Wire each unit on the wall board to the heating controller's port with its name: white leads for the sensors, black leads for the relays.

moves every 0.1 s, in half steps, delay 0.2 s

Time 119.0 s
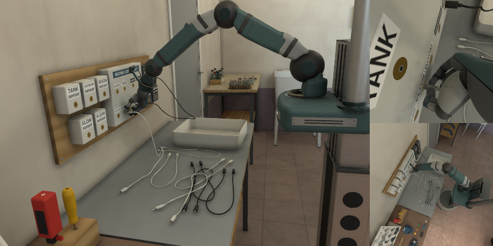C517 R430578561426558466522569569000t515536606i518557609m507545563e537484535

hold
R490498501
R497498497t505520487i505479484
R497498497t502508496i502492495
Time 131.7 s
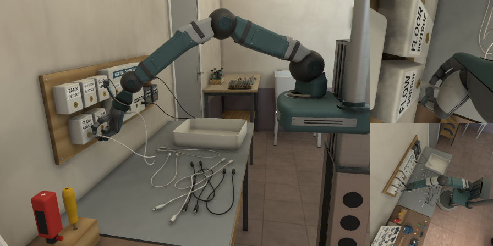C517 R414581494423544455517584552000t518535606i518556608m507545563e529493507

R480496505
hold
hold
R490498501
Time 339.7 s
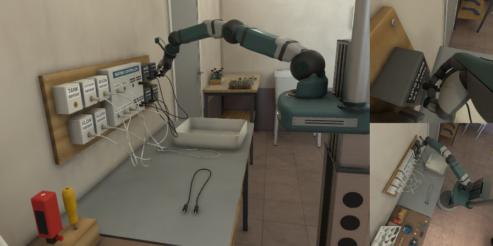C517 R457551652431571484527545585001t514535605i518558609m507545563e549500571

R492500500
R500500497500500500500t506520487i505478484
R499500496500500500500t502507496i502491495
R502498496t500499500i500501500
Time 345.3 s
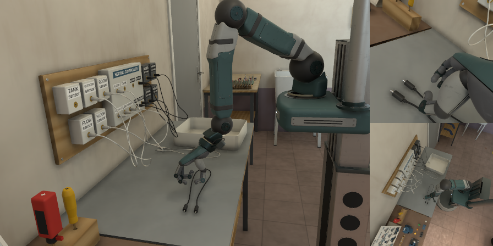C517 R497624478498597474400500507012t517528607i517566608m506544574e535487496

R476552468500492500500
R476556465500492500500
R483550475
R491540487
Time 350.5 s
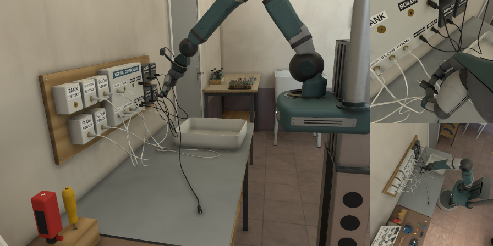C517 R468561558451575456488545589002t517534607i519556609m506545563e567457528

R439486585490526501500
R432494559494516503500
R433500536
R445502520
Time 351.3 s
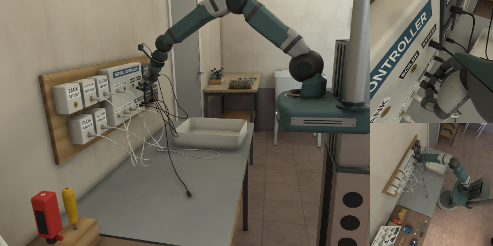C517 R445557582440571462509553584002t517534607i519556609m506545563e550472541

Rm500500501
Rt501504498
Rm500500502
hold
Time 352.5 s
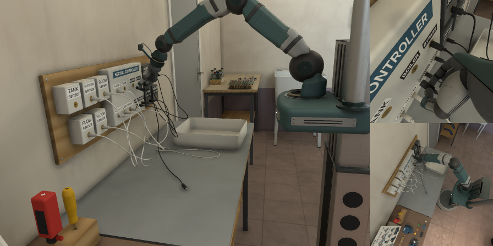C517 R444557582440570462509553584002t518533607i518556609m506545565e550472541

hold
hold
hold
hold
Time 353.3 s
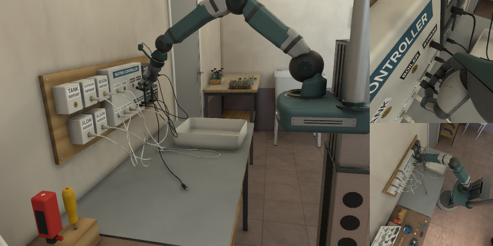C517 R444557582440570462509553584002t518533607i518556609m506545565e550472541

R494492527497504497500
R492494524497504497500
R490496512
R490498504
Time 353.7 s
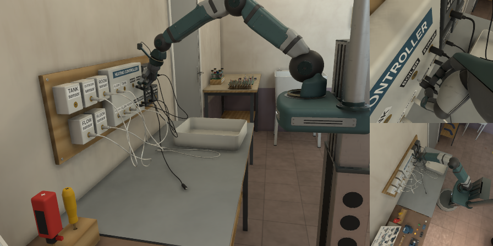C517 R443556586440571463512554583002t518533607i518556609m506545565e548474543

R491496502500502503500
R497494503495516510500
R500492503491528517500
R500490500489534521500t501505498i501494497
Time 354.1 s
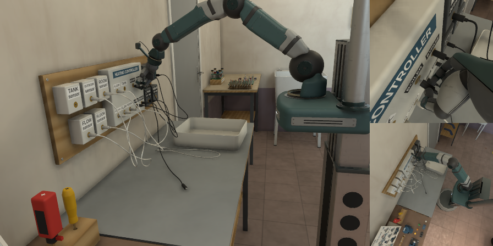C517 R442555587437569465514556582002t518533607i518556609m506545565e548475543

R499492501488532519500t501506497i501493496m500500499
R497496503493514504500t501507497i501492496
R497498503498498491500i502491495m500500498
R497500503499494490500t502508496
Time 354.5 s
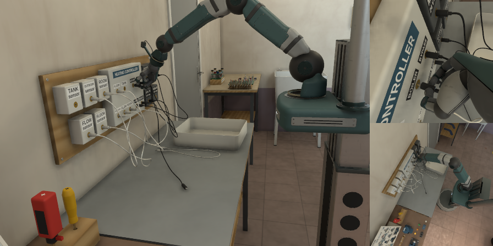C517 R441554587423558474523563574002t518533607i518557609m506545564e550472541

Rt502508496
hold
hold
R497498500t502515492i503484490m500500501
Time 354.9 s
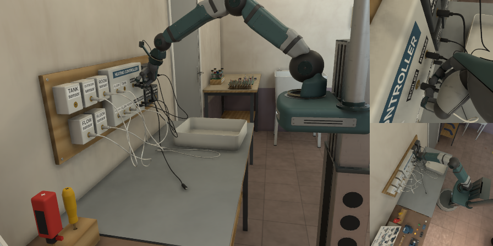C517 R441554587427562471524563574002t517534607i519557609m506545563e549474542

R494498500t504523485i505477482m500500502
R490498501t504528480i506474477m500500501
R487498501t505528480
R483496502i507473477m500500499
R479496503
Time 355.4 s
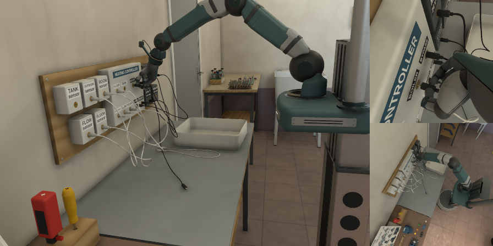C517 R441554587427562471524563574002t517534607i518557609m506545564e549474542

R477498505
R477496505501498501500
R474498504
R477496505
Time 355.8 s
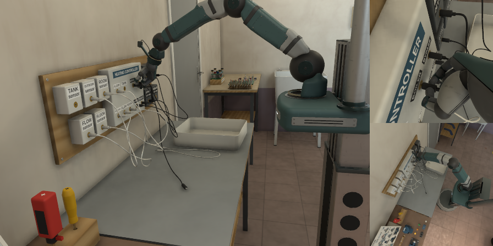C517 R440554587427562471524563574001t517535606i518557609m506545563e547475543

hold
hold
hold
R490496501
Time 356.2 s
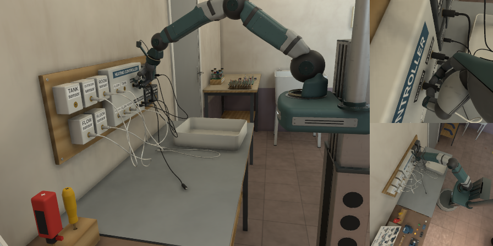C517 R438554588427562471524563574001t516535606i518558609m506544563e546477543

R499496499t504521487i505477484
R500496497t502508496i502491495
R500494497t500499500i500501500
R516490497500500500500t500497500i500503499
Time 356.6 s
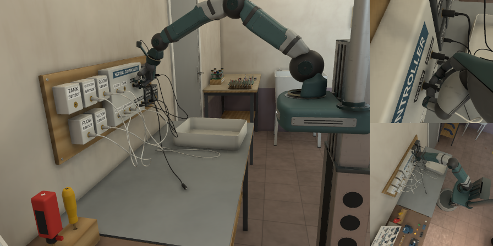C517 R439554588427562471524563574001t516535606i518557610m506544563e547475543

R536482497500502500500t499494500i499505499
R551472500500504500500t500491501i499509498m500499504
R562466500t501495500i499508498m500499507
R580468490501502499500i500504499m500498507
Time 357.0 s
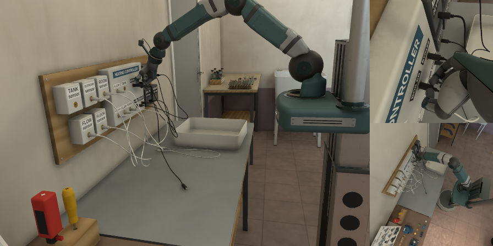C517 R442552587427562472524563574005t516533606i518561609m506544563e550472542

R593476472502496496500m500500506
R594502455508482490500t501500500i500498500m500500504
R583530443513466485500m500501503
R565550441516454482500
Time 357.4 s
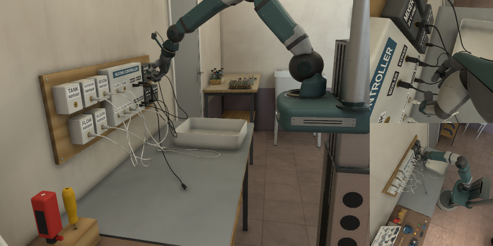C517 R459545585427563473525562574012t517528606i517568608m506543571e563461537

R551560440518448481500
R543564440518444481500m500500501
R541564441518444481500
R541564441518444484500
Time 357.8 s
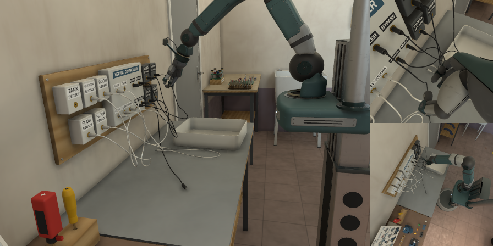C517 R475555572445574461507550586012t517527606i517566608m506544573e571456532

R540562440516444485500
R540562440515444484500
R537560442513446485500
R534554448513450488500
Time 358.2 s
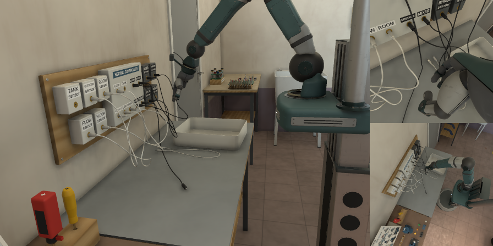C517 R485569559473585454475540588012t517528606i517566608m506543574e570456530

R529546455510456491500
R520534466507468493500
R514522477506478495500
R508512488503488497500
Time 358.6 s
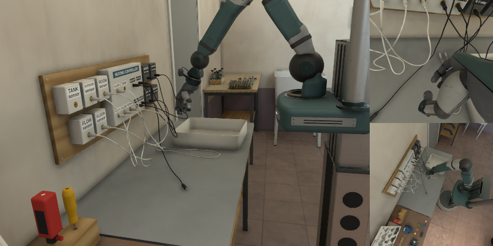C517 R493581548498591458447535577012t517528606i517566608m506543574e566457529

R503504494
hold
hold
R498516486504490502500
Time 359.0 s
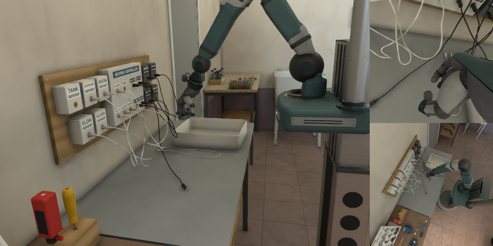C517 R496585545505592460440534572012t517528606i517566608m506543574e565458529

R497534467507476505500
R498550450512464508500
R499562439515456511500
R498572432518450514500
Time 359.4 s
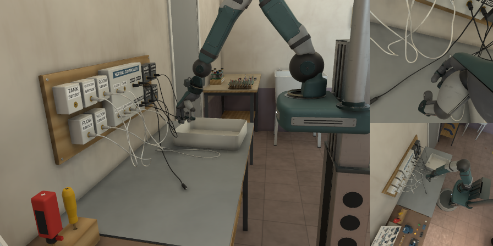C517 R495590540507593465431530565012t517528606i517566608m506543574e563459528

R499576428521448514500
R499576425521448514500
R501574426521448514500
R499568433519454515500
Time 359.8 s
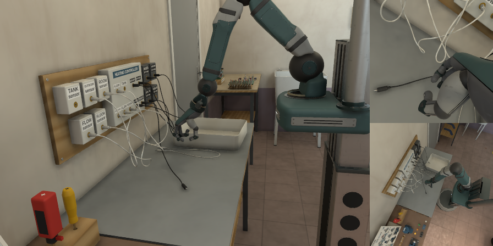C517 R495607525508598484407514534012t517528606i517566608m506543574e548469523

R500558441515462513500
R501544456511472509500
R501530469508480506500
R499514482504488504500
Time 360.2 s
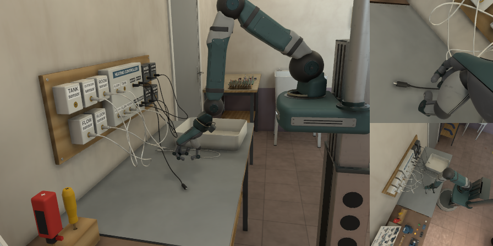C517 R495620514503600498400503506012t517528606i517566608m506543574e537480517

hold
hold
hold
R493520493506490500500
R485544487513480502500i500501500
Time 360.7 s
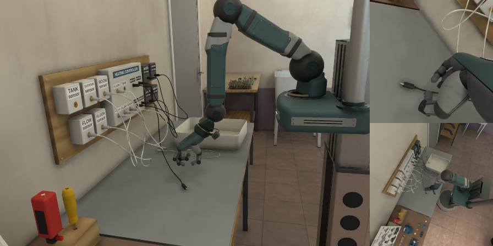C517 R495622512501600500400501501012t517528606i517566608m506543574e536482515

R480560483517472504500
R477566483517470504500
R482558486514476503500
R489546491508486503500
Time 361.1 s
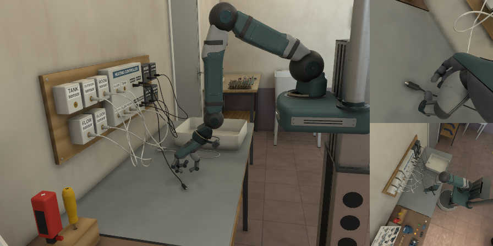C517 R492630510499600508401500488012t517528606i517567608m506543574e531490513

R496536496503494500500
R500528497t500505500i500495500
R500514500
Ri500495500
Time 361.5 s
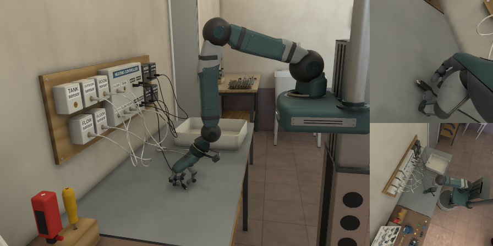C517 R489641508497599515403500476013t517528606i517567608m506543574e525500511

Ri500495500
Ri500495500
Rt500501500i500495500
Rt500502500
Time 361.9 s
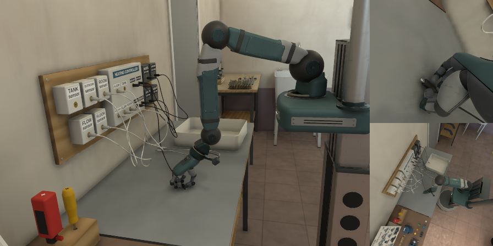C517 R489643508497599515403500476005t517532606i518562608m506543574e525502511

Rt500500499i500498499
Rt501502498i501496497m500500498
Rt501505497i501494496m500500497
R500500500499502501500t501506497m500500497
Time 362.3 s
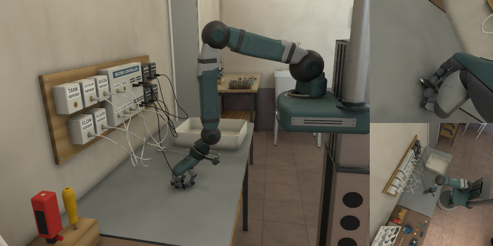C517 R489643508496599515403500476003t517533607i518559609m506543574e525502511

R500500500493510501500t500506498i501493497m500500497
R501500501486520499500t500506498m500500497
R500500503477532499500m500500497
R500500503472540501500m500500497
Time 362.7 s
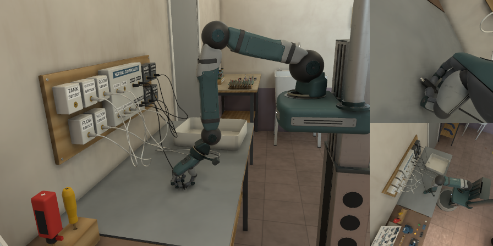C517 R489643508496599513402499479001t518534605i518558608m506543571e525502511

R501500504467544503500
R501500504466546504500m500500497
R503502503464546505500
R504502504464544508500i501492496m500500497
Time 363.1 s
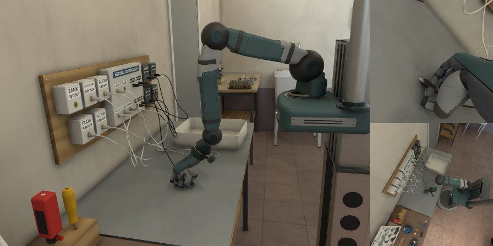C517 R489643508496599490401497512001t518534606i518558608m507543567e524504514

R504502504464542514500
R504504504464540517500
R504506502465536515500m500501499
R504506502470530514500
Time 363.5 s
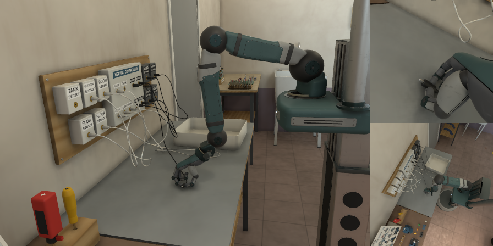C517 R489642507484594470409497540001t518534606i518557608m507544564e523507515

R503504503478522512500
R501504501484514509500
hold
hold
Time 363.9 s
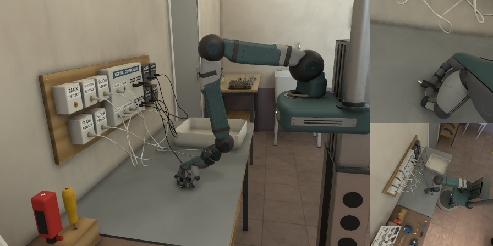C517 R489642507466583456420500560001t518534606i518557608m507544563e521513516

R500502500500500500500
hold
hold
hold
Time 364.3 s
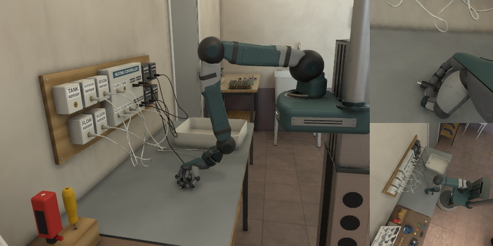C517 R489643507463581454422500563002t518534606i518557608m507544563e521515516

hold
hold
hold
hold
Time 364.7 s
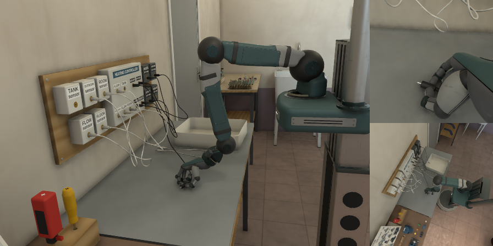C517 R489643507463581454423501563002t518534606i518557608m507544563e521515516

hold
hold
R499498499
R500490500
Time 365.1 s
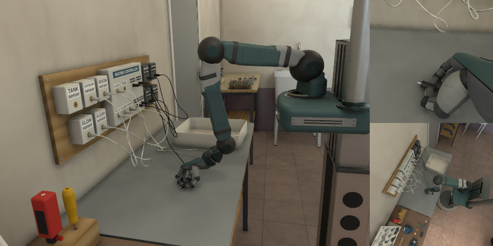C517 R489643507463581454423501563002t518534606i518557608m507544563e521515516

R501468501
R504444507500502500500
R509420522499506499500
R514406539497512497500
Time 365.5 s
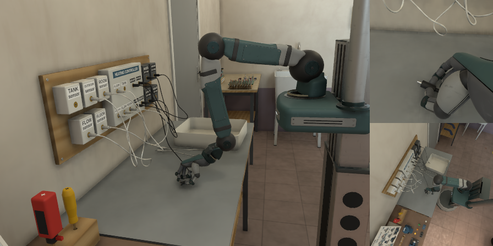C517 R489638508463581454423500563002t518534606i518557608m507544563e522511516

R519400553496518496500
R522398563495520494500
R522398569495522491500
R521398570495524491500
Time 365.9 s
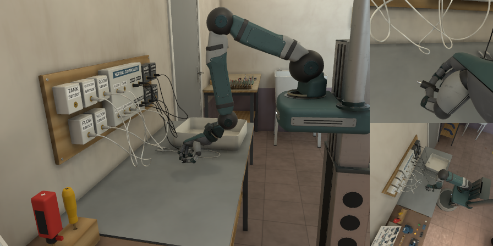C517 R493615519460581456431505572002t518534606i518557608m507544563e534485523

R519400572495524494500
R518398573495524494500
R519398575493524493500
R523400576493526493500
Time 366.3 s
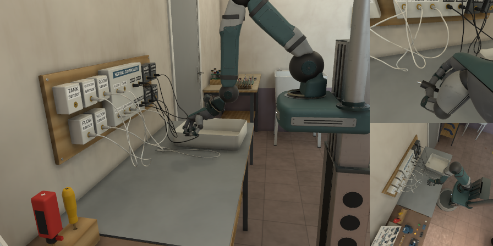C517 R497596532457581460443511582002t518534606i518557608m507544563e550468527

R530404581495528494500
R535414589495530494500
R538432601495532494500
R539448611496534496500
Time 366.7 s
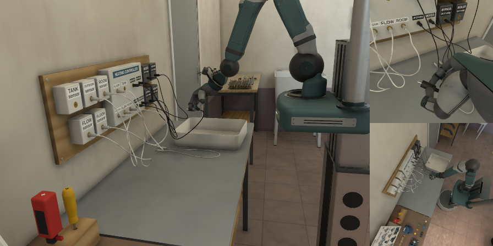C517 R503574548453581465461517591002t518534606i518557608m507544563e577452526

R538466619494536497500
R541480622494536497500
R539486624496534496500
R536488626497532497500
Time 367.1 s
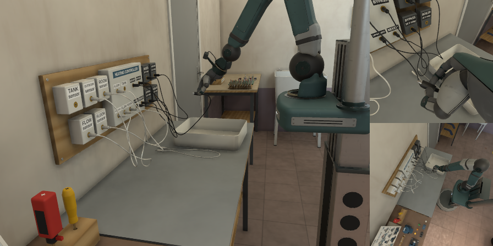C517 R511564574446580475489523597002t518534606i518557608m507544563e590449525

R534490629497530497500
R534490629496528498500
R529492630496526498500
R522496631496524498500
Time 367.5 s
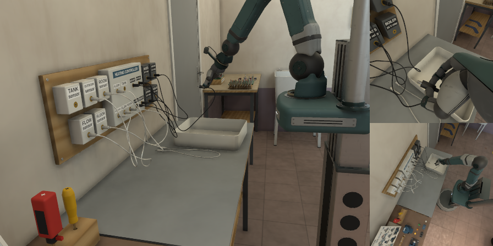C517 R517562597444581483508526596002t518534606i518557608m507544563e589450531

R504508632497520500500
R484520628497514500500
R460534620499508499500
R442542609
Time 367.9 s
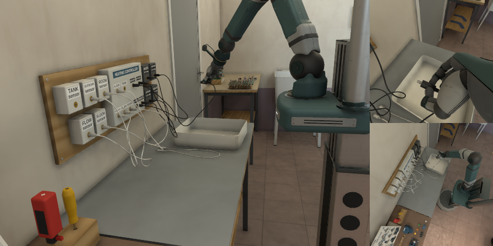C517 R519562624442581489524530593002t518534606i518557608m507544563e584455543

R426550594499500501500
R414554578497498500500
R401554555497494500500
R391552534497492500500
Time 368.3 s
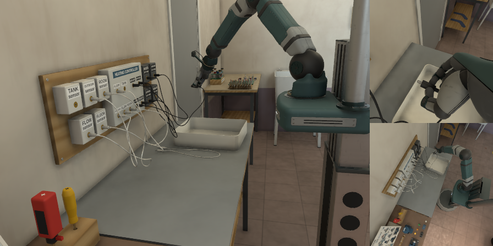C517 R506570645442581488526532591002t518534606i518557608m507544563e573468561

R386548514494492500500
R388542499493494501500
R399534487494496503500
R413524482494498503500
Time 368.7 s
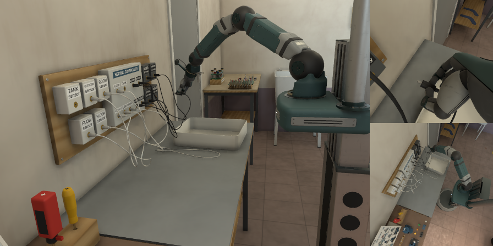C517 R483580651444581481521536591002t518534606i518557608m507544563e560487571

R434514490t501507497
R455506501497500503500
R476502503
hold
